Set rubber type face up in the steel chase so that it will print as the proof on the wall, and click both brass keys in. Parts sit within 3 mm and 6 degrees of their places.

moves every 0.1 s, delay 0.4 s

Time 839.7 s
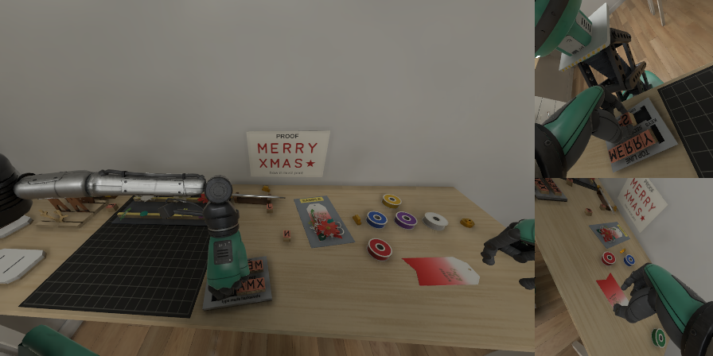C536 R606586292500600500454500589018t515524624i516570626m506544574r490540566l478539560e622539188 L474606299499599513488487598012t515473625i515437626m506455563r490458556l478459551e398536298 E517529

L501502497
L501501499497500499500
L500501501494500499500
L500502502491500499500
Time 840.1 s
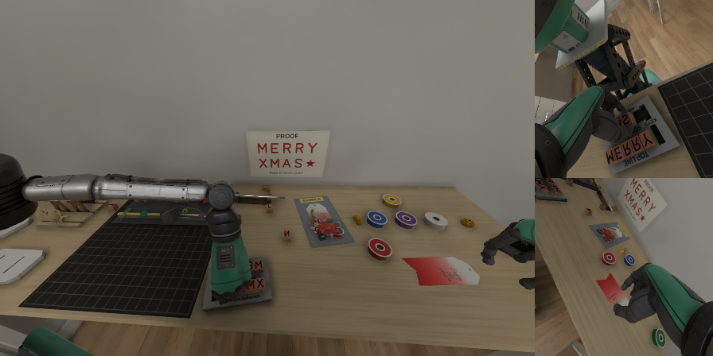C536 R606586292500600500454500589018t515524624i516570626m506544574r490540566l478539560e622539188 L474609298499599513488487598012t515473625i515437626m506455563r490458556l478459551e399538299 E517529

L501503502492500499500
L502504502495500499500
L502503501498500500500
hold
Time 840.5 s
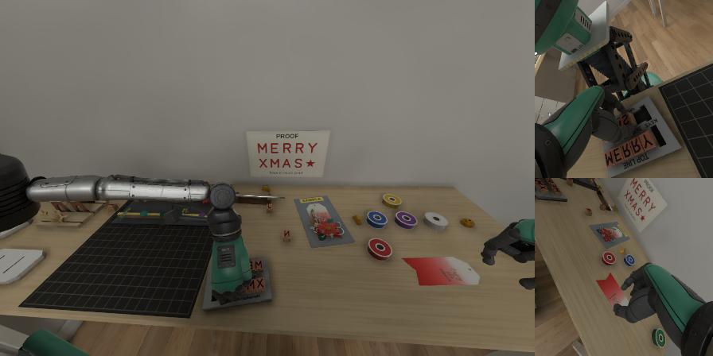C536 R606586292500600500454500589018t515524624i516570626m506544574r490540566l478539560e622539188 L475610298500600507488493599012t515473625i515437625m506455563r490458556l478459551e399538299 E517529

L500500500
hold
hold
L500500500t501493499i501506499
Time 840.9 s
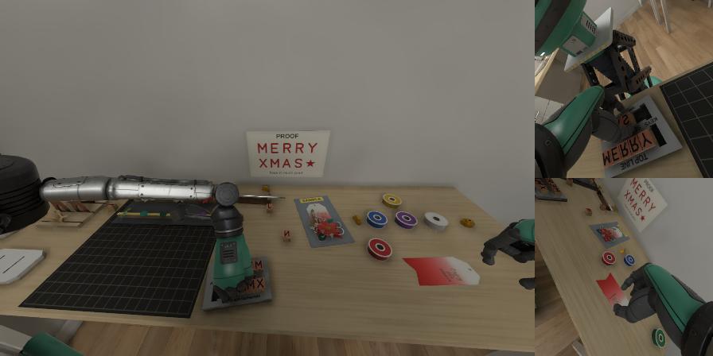C536 R606586292500600500454500589018t515524624i516570626m506544574r490540566l478539560e622539188 L475611299501600501488499599012t515473625i515437625m506455563r490458556l478459551e401540301 E517529

Lt500501500i500501500
Li500499500
Lt500502500i500499500
Lt500502500i500498500
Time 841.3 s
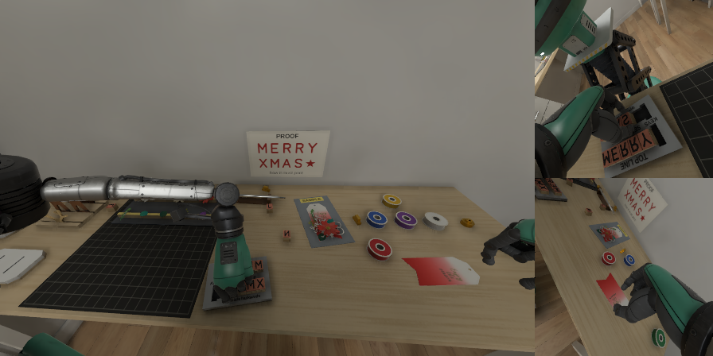C536 R606586292500600500454500589018t515524624i516570626m506544574r490540566l478539560e622539188 L475611299501600501488499599012t515473625i515437625m506455563r490458556l478459551e401540301 E517529

Lt500503500i500498500
Li500495500m500502503r500500503l500500502
Lt500501500m500501503r500501504l500501503
Lm500502508r501503504l501502506
Lt500499500m500501507r500501505l501502505
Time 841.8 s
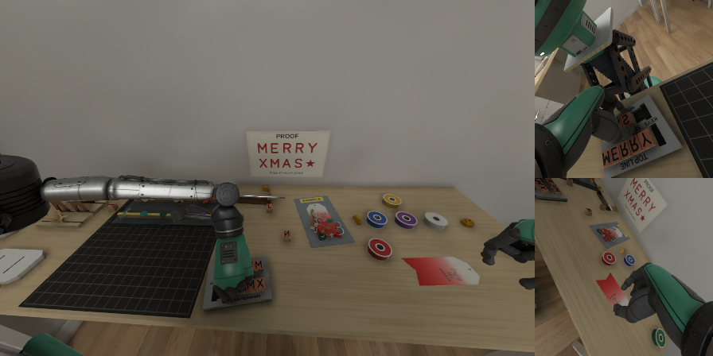C536 R606586292500600500454500589018t515524624i516570626m506544574r490540566l478539560e622539188 L475611299501600501488499599016t515476625i515434626m506455563r490458556l478459551e401540301 E517529

L500496500m500500506r500501505l500500503
L500488500m500500502l500500502
L498481505500502500500t500502500i500498500m500499502l500500502e499491499
L495479514500506500500i500498499r500500502
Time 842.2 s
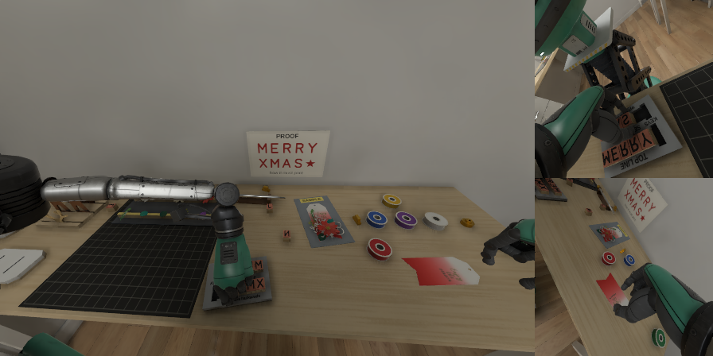C536 R606586292500600500454500589018t515524624i516570626m506544574r490540566l478539560e622539188 L475611299501600501488499599019t515477625i515430626m506457569r490460560l478460555e401540301 E517529

L491481528500512501500
L486486543500520501500
L483492553499526501500
L482497558499529502500m500500501e528495518
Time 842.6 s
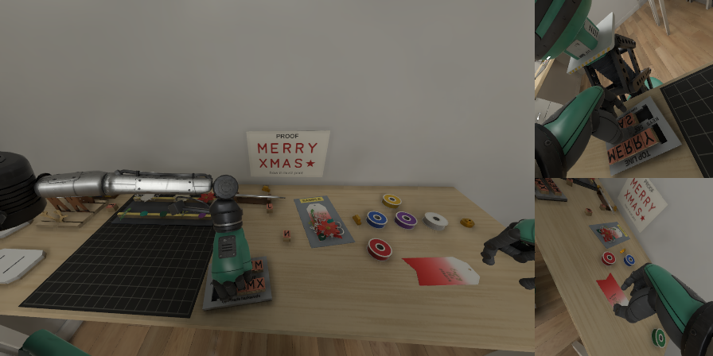C536 R606586292500600500454500589018t515524624i516570626m506544574r490540566l478539560e622539188 L475606300501600501490499599020t515477625i515428626m507457573r490460565l478461559e400538300 E517529

L483502555500526502500e527496516
L484505547501521502500e522498512
L487508535501514501500
L491509524501508501500
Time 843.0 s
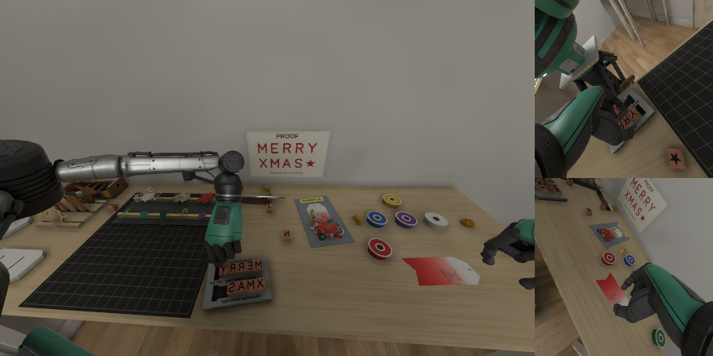C536 R606586292500600500454500589018t515524624i516570626m506544574r490540566l478539560e622539188 L468601321501600499524500597022t515478625i515428625m507456574r490460566l478461559e409535306 E517529

L495508513
L498503506
hold
L500500500
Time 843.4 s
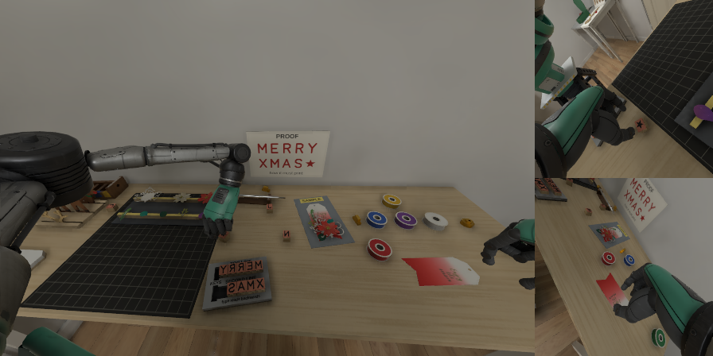C536 R606586292500600500454500589018t515524624i516570626m506544574r490540566l478539560e622539188 L464603336501600500543500590022t515479625i515427625m507456574r490460566l478461559e414535309 E517529

hold
hold
L502505500
L503511500
L502515500
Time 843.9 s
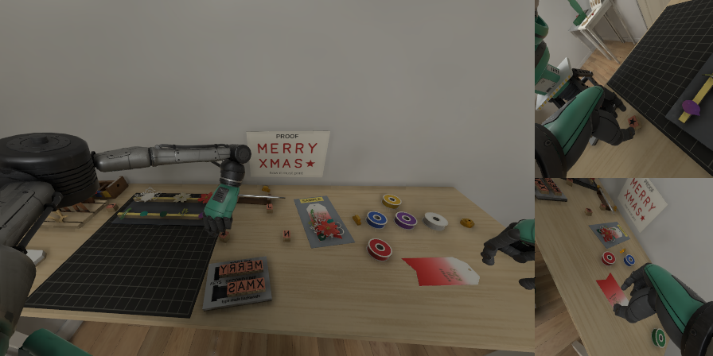C536 R606586292500600500454500589018t515524624i516570626m506544574r490540566l478539560e622539188 L463605338500600500545500589022t515479625i515427625m507456574r490460566l478461559e416536310 E517529

L501515500t500496499i500501500
L500513499t500494499i500504500
L500509499t500494500
L500505500500501500500i500504500
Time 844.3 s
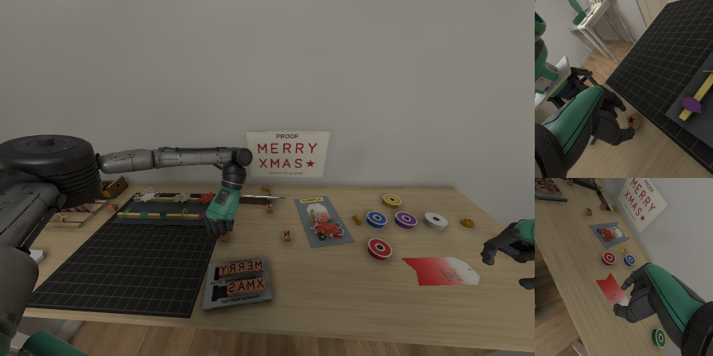C536 R606586292500600500454500589018t515524624i516570626m506544574r490540566l478539560e622539188 L464608338500600500545500589022t515479625i515427625m507456574r490460566l478461559e417537310 E517529

L500502500t500497500i500504500
Lt500496500
Lt500496500i500504500
Lt500498499i500502499
